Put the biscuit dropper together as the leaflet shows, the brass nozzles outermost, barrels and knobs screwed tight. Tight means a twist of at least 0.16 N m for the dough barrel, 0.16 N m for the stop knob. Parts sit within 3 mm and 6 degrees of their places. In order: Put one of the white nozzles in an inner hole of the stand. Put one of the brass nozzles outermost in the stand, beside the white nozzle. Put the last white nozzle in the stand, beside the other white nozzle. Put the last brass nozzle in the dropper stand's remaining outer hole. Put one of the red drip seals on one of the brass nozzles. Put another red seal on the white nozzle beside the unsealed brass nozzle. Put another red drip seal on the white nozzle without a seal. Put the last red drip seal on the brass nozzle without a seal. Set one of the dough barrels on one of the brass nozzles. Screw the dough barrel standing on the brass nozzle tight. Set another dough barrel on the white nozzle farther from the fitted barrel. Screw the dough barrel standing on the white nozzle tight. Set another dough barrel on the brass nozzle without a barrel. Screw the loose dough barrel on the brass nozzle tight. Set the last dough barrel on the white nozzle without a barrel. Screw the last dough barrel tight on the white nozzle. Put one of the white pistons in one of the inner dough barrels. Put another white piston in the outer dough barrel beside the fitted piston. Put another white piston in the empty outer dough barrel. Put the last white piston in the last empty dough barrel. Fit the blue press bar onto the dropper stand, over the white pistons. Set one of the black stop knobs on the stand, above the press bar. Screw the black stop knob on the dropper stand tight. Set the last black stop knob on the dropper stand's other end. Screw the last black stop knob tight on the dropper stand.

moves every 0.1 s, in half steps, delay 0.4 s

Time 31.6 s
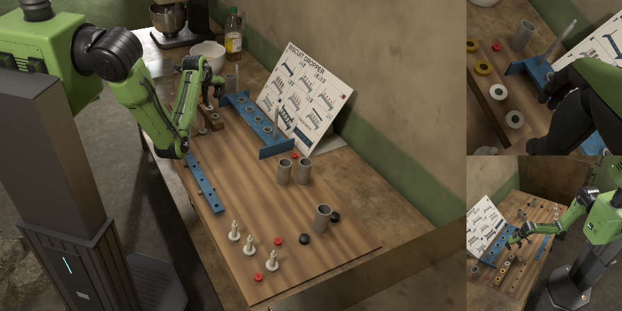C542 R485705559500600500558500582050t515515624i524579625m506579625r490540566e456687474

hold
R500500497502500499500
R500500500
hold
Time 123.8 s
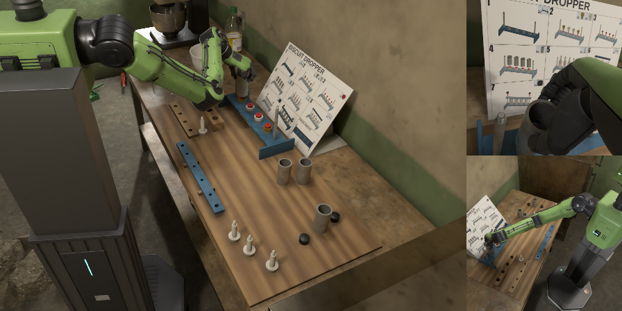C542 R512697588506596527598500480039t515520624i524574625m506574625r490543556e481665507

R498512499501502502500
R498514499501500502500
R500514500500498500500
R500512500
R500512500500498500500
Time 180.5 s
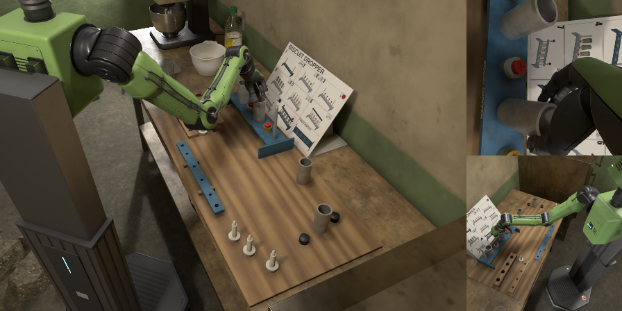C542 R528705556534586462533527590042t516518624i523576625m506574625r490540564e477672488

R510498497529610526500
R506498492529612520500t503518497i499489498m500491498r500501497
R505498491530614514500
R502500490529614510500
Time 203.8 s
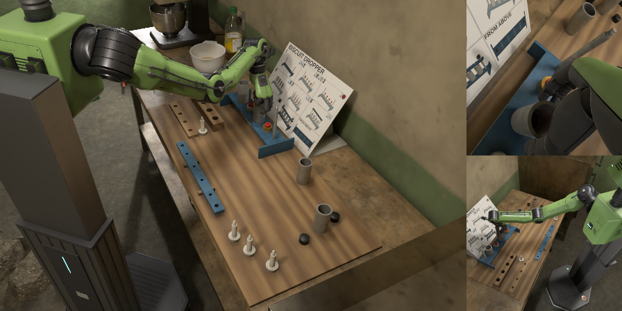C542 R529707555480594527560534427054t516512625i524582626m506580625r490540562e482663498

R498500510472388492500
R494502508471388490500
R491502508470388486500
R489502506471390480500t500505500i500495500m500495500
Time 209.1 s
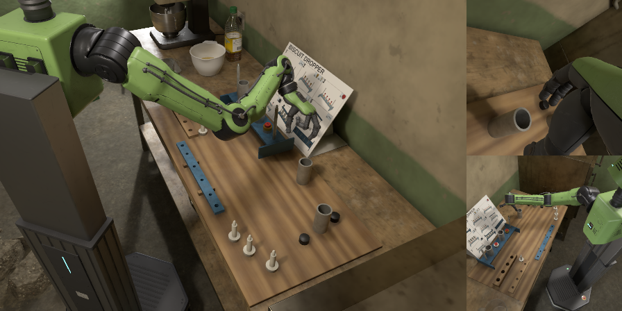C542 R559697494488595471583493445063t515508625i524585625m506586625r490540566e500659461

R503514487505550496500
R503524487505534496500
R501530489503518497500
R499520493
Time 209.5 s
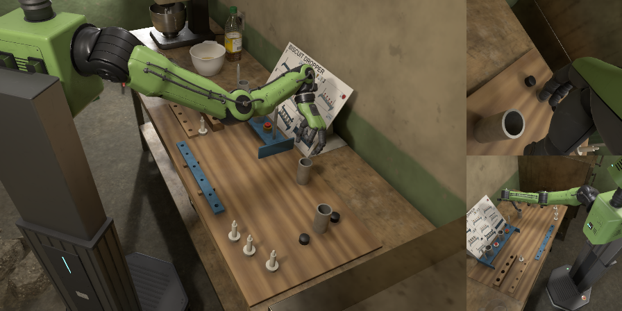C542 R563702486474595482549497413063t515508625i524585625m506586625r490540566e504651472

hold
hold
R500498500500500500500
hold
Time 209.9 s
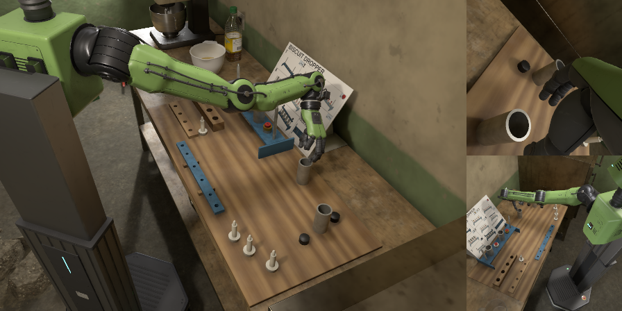C542 R564707484473596489533498406063t515508625i524585625m506586625r490540566e505648477

R501504502500496500500
R501522504502488499500
R501538504502480499500
R500546503502478499500
R500544503503480500500
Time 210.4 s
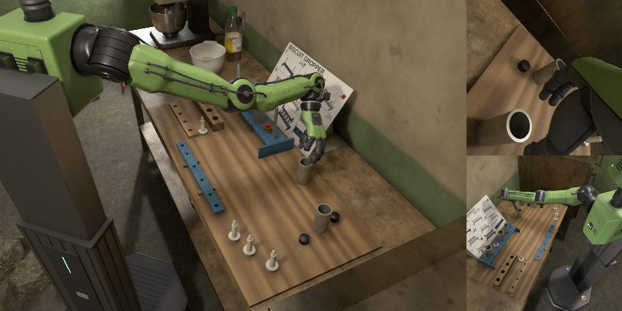C542 R564708484473596489534498406063t515508625i524585625m506586625r490540566e504648477

R498540501503484500500
R500530500502488499500
R500516500
hold
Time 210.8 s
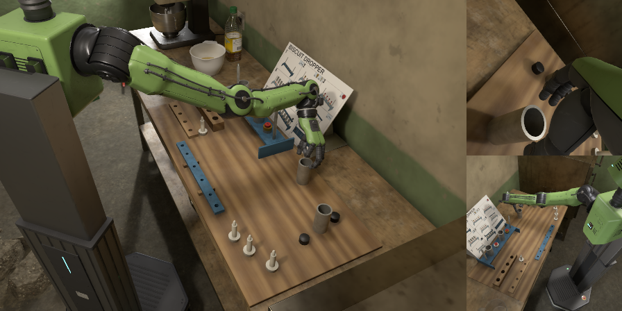C542 R564717485475596486547500412063t515508625i524585625m506586625r490540566e502653475

R498500501
hold
Rt500505500i500494500m500494500
Rt500511500i500488500m500488500
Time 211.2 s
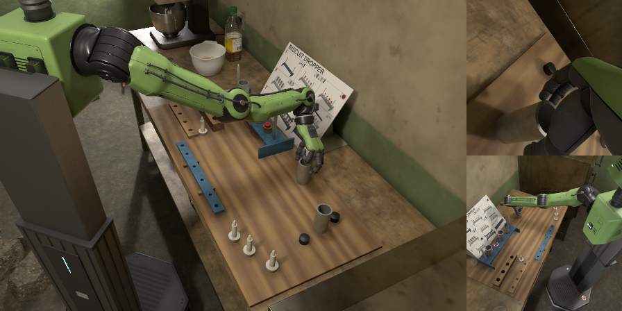C542 R564721485477596486552500415063t515508625i524585625m506586625r490540566e501654475

Rt500511500i500488500m500488500
Rt500509500i500495500m500495500
Rt500503500i499500500m500496500
Rt500504499i499497499m500497499
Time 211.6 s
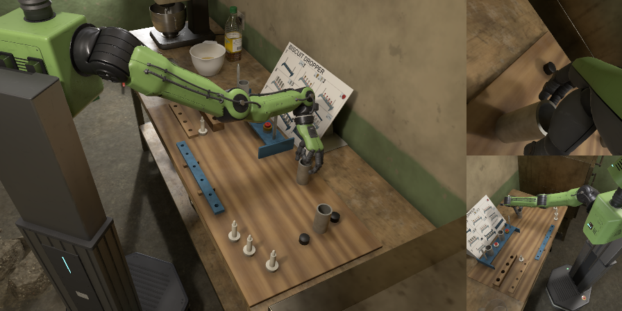C542 R564721485477596486552500415057t515511625i524582625m506583625r490540566e501655475

Rt501511498i499492499m500494499r500500498
Rt501519495i499489498m500491497r500500497
R497494500498502501500
R489478499496510501500t501519496i499488498m499489497r500500497
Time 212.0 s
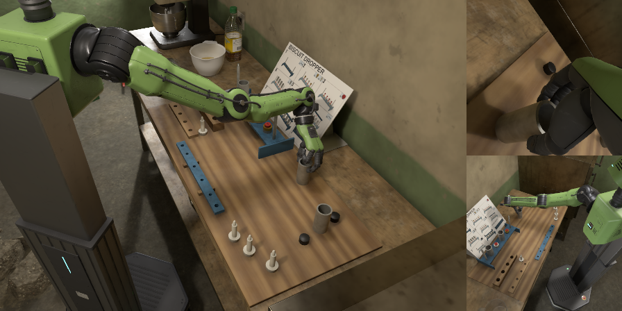C542 R564721485477596486552500415042t515518625i524575625m506574625r490540566e501655475

R480464501492510499500t501518496r500500497
R468462505489492499500m500490498
R458466509487470500500t501517497i499491498m500492498r500500497
R458474509489456499500t501516497
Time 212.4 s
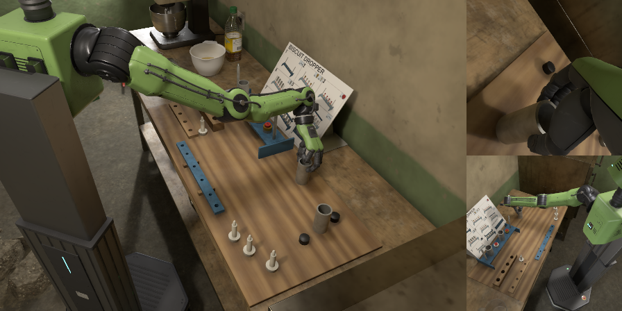C542 R563720485476596485551500414039t515519624i524574625m506574625r490540563e501654475

R463478512493448498500t501515498i499492499m500493498r500501497
R464478516496446498500t501514498i499493499
R459476523499446498500m500494498
R451470532502444499500t500513498r499501499
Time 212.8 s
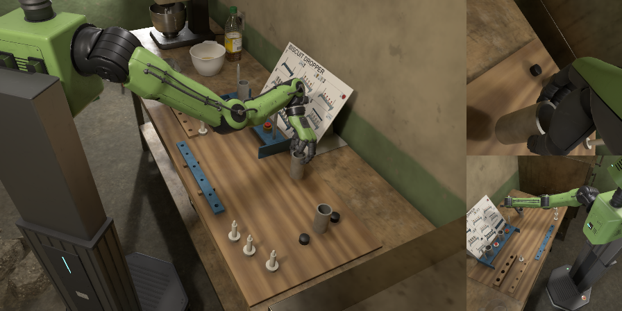C542 R556712486481594473564491424039t515518624i524573625m506573625r490540559e498661464

R443464541503444500500t500512498i499494499
R438458551503446503500t500511498m500495499r500502499
R434456562505446506500
R434454574505446509500
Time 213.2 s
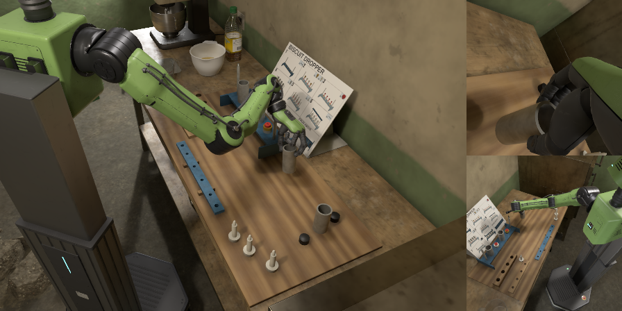C542 R547707490496594467589488456040t515518624i524573625m506573625r490541557e495665450

R437456585504448512500t501512498
R445458597504450515500
R457464602504452515500
R476478597502450509500
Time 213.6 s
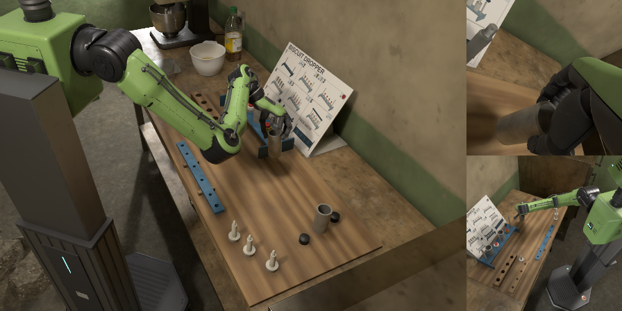C542 R536699500506595469599491490040t515518624i524573625m506573625r490543556e493666446

R497492588501450502500
R518506576502460499500
R533516563502474499500
R541520547500484500500
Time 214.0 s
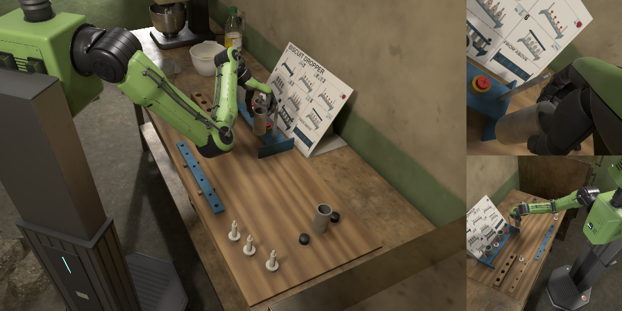C542 R525690523508596474595501532040t515518624i524573626m506573625r490543556e488671459

R538522531499490498500
R527524517
R515522506502498499500
R506512501502498499500
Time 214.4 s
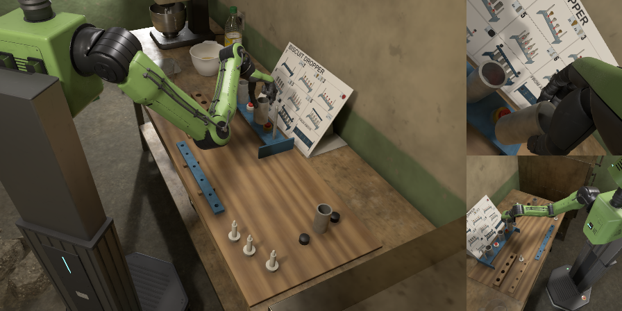C542 R530692535514596476586500551040t515518624i524573626m506573625r490543556e486672466

hold
hold
hold
hold
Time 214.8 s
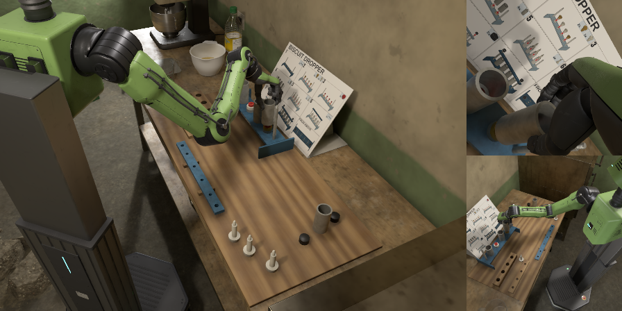C542 R536697539515596477584500555040t515518624i524573626m506573625r490543556e486672469

hold
R502498499
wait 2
R500504500503500500500
R500510500503502500500
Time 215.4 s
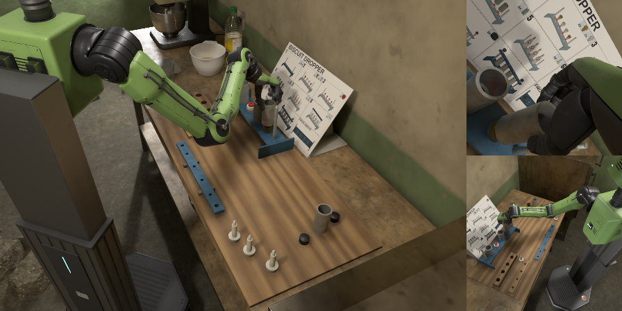C542 R536697539515596477584500555040t515518624i524573626m506573625r490543556e486672469

R500514500
R500514500500498500500m499494498
R498512501
R498512501500498500500
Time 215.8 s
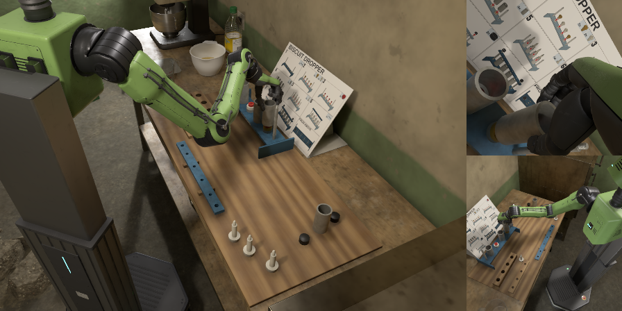C542 R536698539515596477584499555040t515518624i524573626m506573625r490543556e486672469

R498512501502498499500
R500514500502498499500
R499512498500498500500
R497510500500498500500
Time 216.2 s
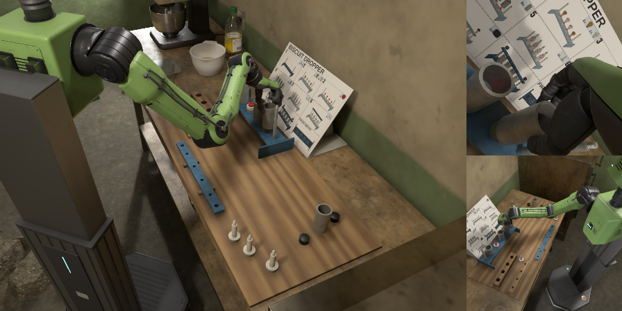C542 R536701539515596478583500555040t515518624i524573626m506573625r490543556e486673468

R498508501500498500500
R498506501
hold
hold
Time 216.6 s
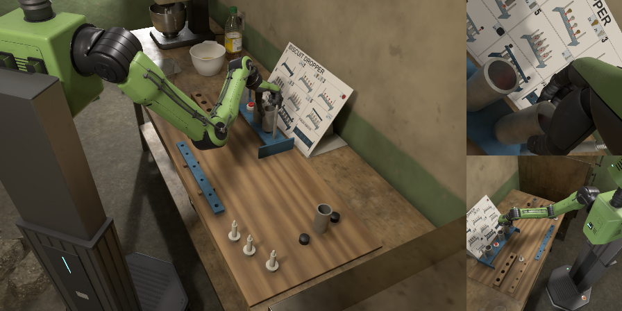C542 R536704539516596479582499557040t515518624i524573626m506573625r490543556e485673467

Rt501510499i500495499m500495499
Rt500503500i500498500m500498500
Rt500499500i500501500m500501500
Rt500498500i500502500m500502500
Rt500497500i500503500m500503500
Rt500496500i500504500m500504500
R500500500t500495500i500507500m500507500r500498504
Rr500497506
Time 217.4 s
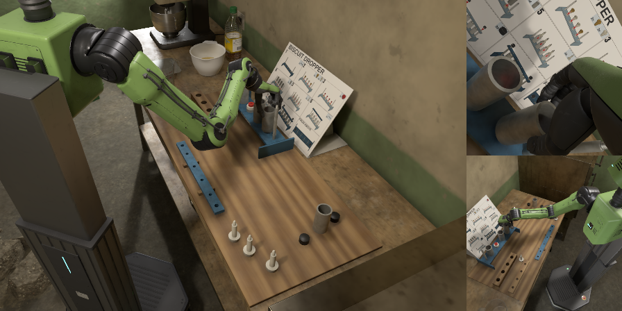C542 R536705539516596479582499557043t515516625i524575626m506574625r490543556e484674467

Rr500498508
Rm501501500
R500500500497496500500r500500504
R500500503480482501500
R497502505463466502500t500505500i500496500m500495500
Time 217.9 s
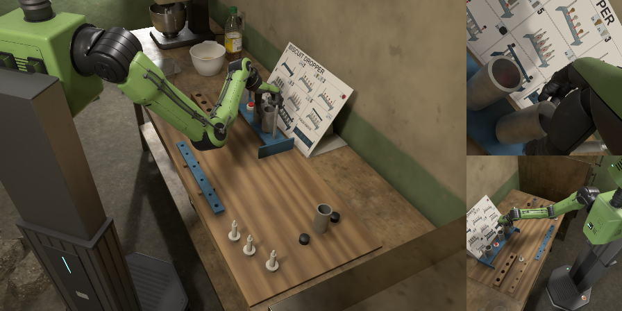C542 R536705539516596479582499557055t515511625i524582626m506582626r490541560e484674467

R495502507454456504500t500511500i500495500r500500501
R495502507457456504500t500506500i500495500m500495500
R498500504473472504500t500504500i500495500m500494500
Rt500500499i500499500m500499500
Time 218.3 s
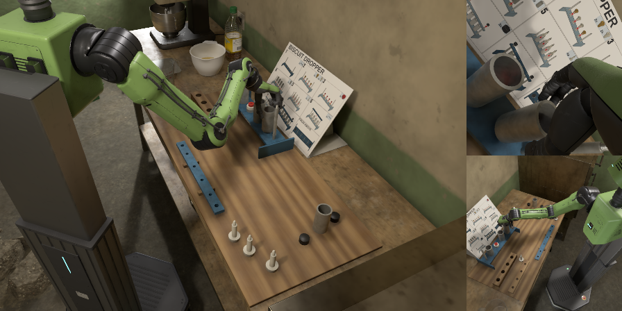C542 R536705539518594471577505564056t515511625i524582626m507582626r490540565e484673471

Rt500509499i499496500m500497499r500500499
R499500498500500500500t500517497i499492499m500494498r500500497
R499500498503506500500t500521496i499489498m500491497
R504498499512542508500t500519496r500500497
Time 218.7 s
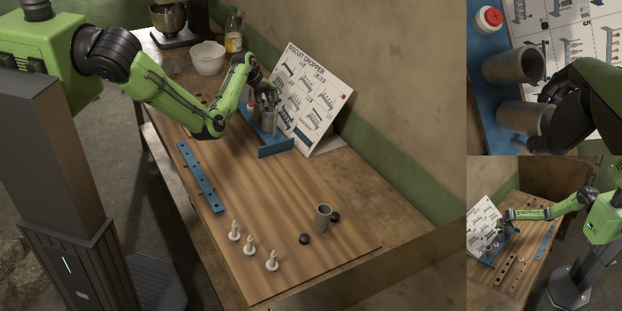C542 R536705539524585454558526577044t515517625i524577626m506575626r490540566e483672477

R509498498521582516500t501520496i499487498m500490498r500500497
R510498497527600517500r500500497
R508496494527604511500t502515497i499491498m500493498
R505498491525606505500t501505499i500498499m500498499r500500501
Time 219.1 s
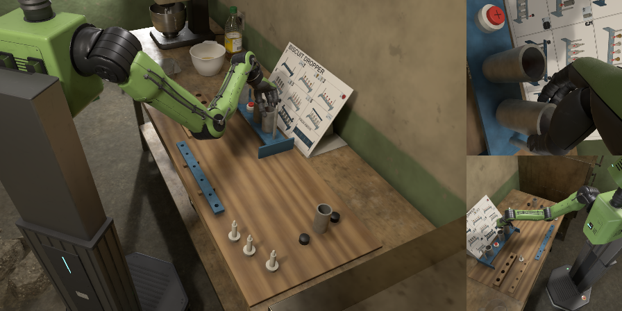C542 R536705539521586454562524575041t515520624i524577626m506575625r490540563e484671478

R505498491521600501500t501499500i500502500m500501500r500500502
R502498493514564499500t500498500i500503500m500502500
R499498498504516499500t500497500i500504500m500503500
R498500504493458501500t501496500i500505500m500504500
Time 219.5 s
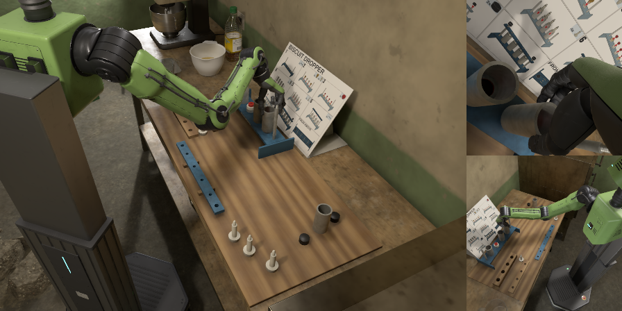C542 R536705539486594468593523528041t514519624i524576626m507575625r490540560e486667483

R498500507482416500500t501495500i499502500m500504500r500500502
R494502505475398497500r500500503
R491502508472394492500t500506500i499495500m500496501r500500503
R489502506473394486500t500506500i500495500r500500502
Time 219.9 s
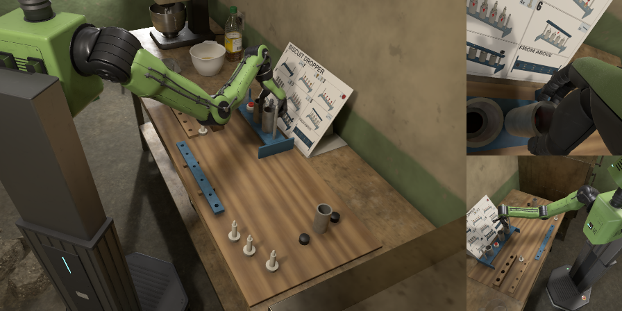C542 R536705539476596486597523489047t514516624i525580625m507578625r490540562e487666484

R487502503473404483500i500495500m500495500
R491502502483440488500t500499500i500499500m500495500
R498502501495484497500t500506499i500496500m500497499r500500499
R503500500510538510500t501514497i499492499m499494498r500500497
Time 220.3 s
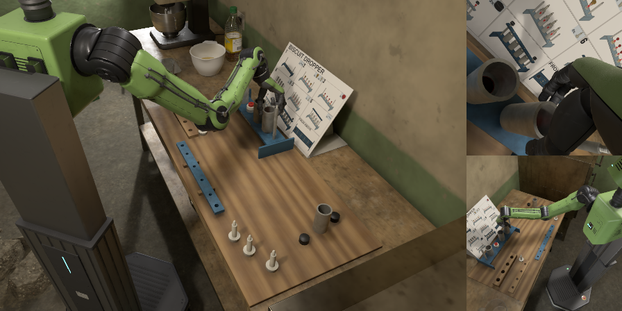C542 R536705539502591458580524555048t515516624i523579625m507578625r490540565e485670479

R507498499524582517500t502520496i499490499m499491497
R510498497528602516500i499490498r500500497
R509498495527606511500t502515498i500492499m500493499
R505498493526608507500t501505500i500498500m500498500r500500501
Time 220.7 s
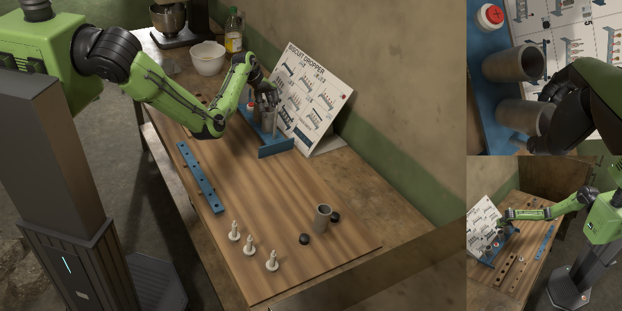C542 R536705539521586454561525575043t515518624i524577625m507575625r490540565e484671478

R503498495524602501500t500499500i500502500m500501500
R502498496514564499500t501498500i500503500m500503500
R500500497503516500500t501497500i500504500m500504500
R498500501490460500500t501496500i500505500m500504500
